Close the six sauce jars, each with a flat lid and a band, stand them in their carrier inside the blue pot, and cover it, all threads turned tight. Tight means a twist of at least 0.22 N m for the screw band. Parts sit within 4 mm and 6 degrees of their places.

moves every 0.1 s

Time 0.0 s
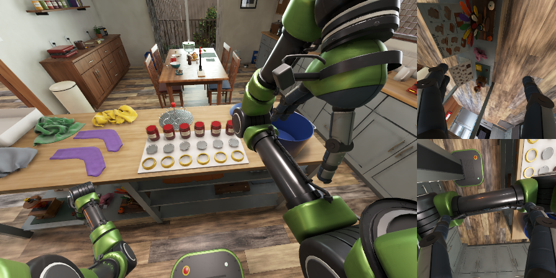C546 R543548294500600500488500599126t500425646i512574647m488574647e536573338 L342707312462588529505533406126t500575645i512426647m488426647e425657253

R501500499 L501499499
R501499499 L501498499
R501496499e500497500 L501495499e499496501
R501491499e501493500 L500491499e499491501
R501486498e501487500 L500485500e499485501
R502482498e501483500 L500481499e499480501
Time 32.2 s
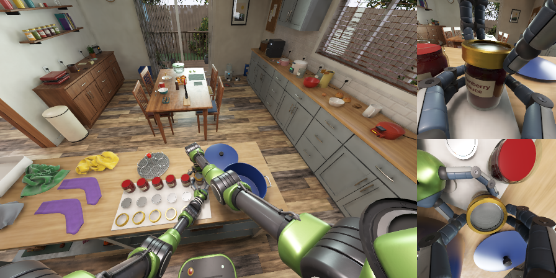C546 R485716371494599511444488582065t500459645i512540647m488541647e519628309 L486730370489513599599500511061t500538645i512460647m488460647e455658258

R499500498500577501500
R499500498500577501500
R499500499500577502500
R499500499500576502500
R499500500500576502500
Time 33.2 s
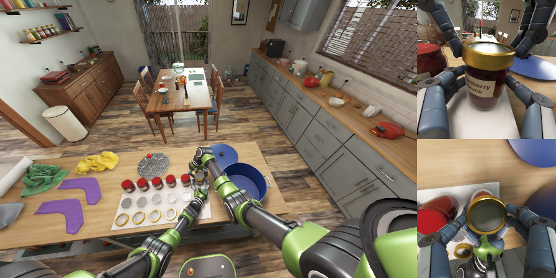C546 R485716372513599500598487513065t500459645i512540647m488541647e532645295 L486730370490513599599500510061t500538645i512460647m488460647e455658258

R500500500501568501500
R500500500501559500500
R500500500501547500500
R500500500501534500500 Lt500471493
R500500500501522500500
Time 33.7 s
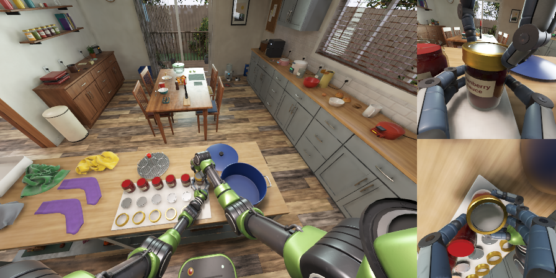C546 R485716372509599491573487433065t500459645i512541647m488541647e533649289 L486730370490513599599500511061t500538645i512460647m488460647e455658258

hold
hold
R500499499500502500500
hold
hold
R500499499500499500500t500512499i500490499m500490499
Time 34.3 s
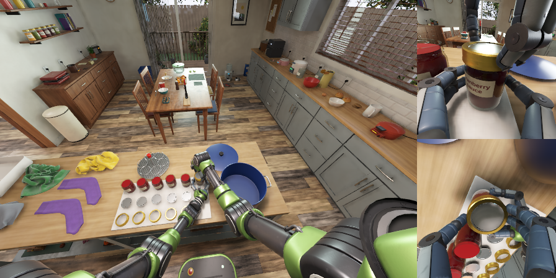C546 R485716372507599490563488424065t500460645i512541647m488542647e533649288 L486730370490513599600500510061t500538645i512460647m488460647e455658258

R500499499500498500500t500504500i500497500m500496500
R500500499500497500500t500499500i500501500m500501500
R500500499500496500500t500498500i500502500m500502500
R500500499501490500500t500497500i500503500m500503500
R499499499501482500500t500496500i500503500m500504500
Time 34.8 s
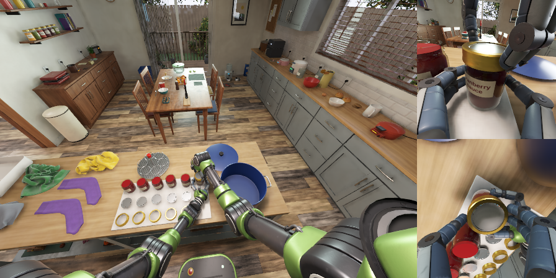C546 R485716372508599491568488427070t500457645i512544647m488545647e533649288 L486730370490513599599500511061t500539645i512460647m488460647e455658258

R499499498500471500500i500503500m500503500
R499499497500463500500t500497500i500501500m500501500
R500499497500458500500m500499500
R500499497500459500500
R500498498500466500500
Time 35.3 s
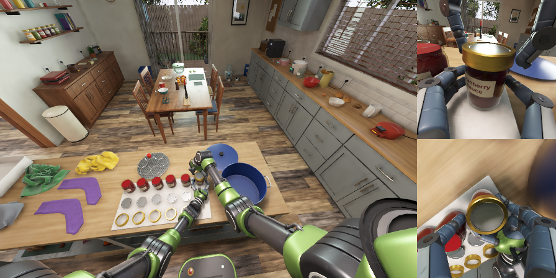C546 R485716371512599496594488468075t500453645i512546647m488547647e533648291 L486730370489513599599500511061t500539645i512460647m488460647e455658258

R499498499500475500500
R500499499500485500500
hold
hold
hold
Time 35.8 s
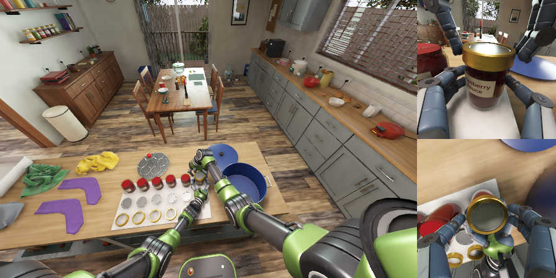C546 R485716371512599499599488490075t500453645i512546647m488546647e533646293 L486730370489513599599500511061t500539645i512460647m488460647e455658258

hold
Rt500506501i500495500m500495500
hold
Rt500505500m500495500
Rt500501500i500499500m500499500
Rt500511498i500491499m500491499
Rt500523496i500482498m500482498
Rt500530492i500476496m500476496
Rt500527494i500479497m500478497
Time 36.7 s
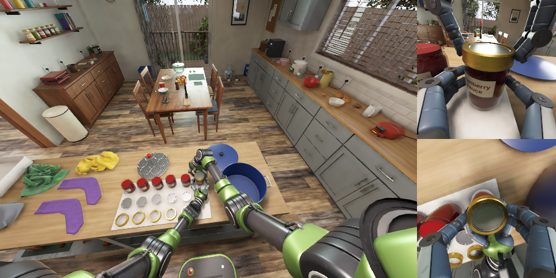C546 R485716371512599499599488490064t500460645i512541647m488542646e533646293 L486730370489513599599500511061t500539645i512460647m488460647e455658258

R500499498500504500500t500525495
R501499498500512500500t500521496i500483498m500482498
R501499499500524500500t500518497i500485498m500484498
R501499499500536500500t500516498i500486499m500485499
R501499500500544500500t500515498i500487499
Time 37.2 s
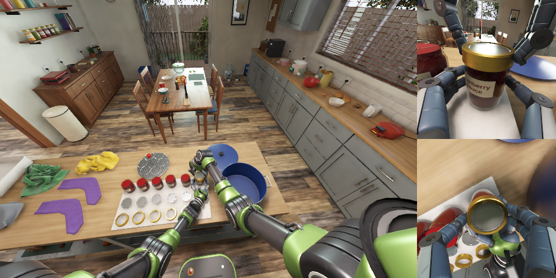C546 R485716371512599496595488470064t500460645i512541647m488542646e533647291 L486730370490513599599500510061t500539645i512460647m488460647e455658258

R500499500500546500500t500515498m500486499
R500499500501542500500i500487498m500488499
R499500499500534500500m500486498
R500499499501523500500t500517498i500486498m500485498
R499499499500513499500
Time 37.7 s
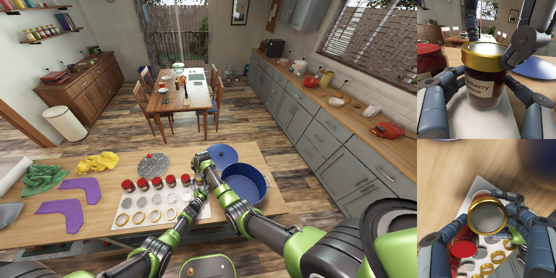C546 R485716372507599491567488427064t500460645i512540646m488543647e533649288 L486730370491513599600499509061t500538644i512459647m488460647e454658258

Rt500516498i500489499 Lt500473494i500527493
Rt500515498m500485498
hold
R499499498500502500500
hold
Rt500514498m500486498
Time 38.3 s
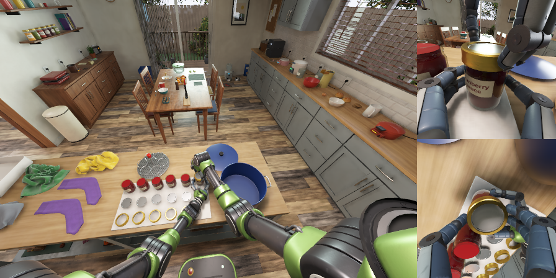C546 R485716372508599491564488424064t500460645i512541647m488542647e533649288 L486730370491513599600499509061t500538644i512459647m488460647e454658258

Rt500511499i500492499m500490499 Lt500479497i500521496m500520496
Rt500504500i500497500m500497500 Lt500493499i500507499m500507499
R499498498t500499500i500501500m500501500 L500499498t500501500i500499500m500499500
R499496498t500498500i500502500m500502500 Lt500502500i500498500m500498500
R499493498500500500500t500497500i500503500m500503500 L500499496t500503500i500497500m500497500
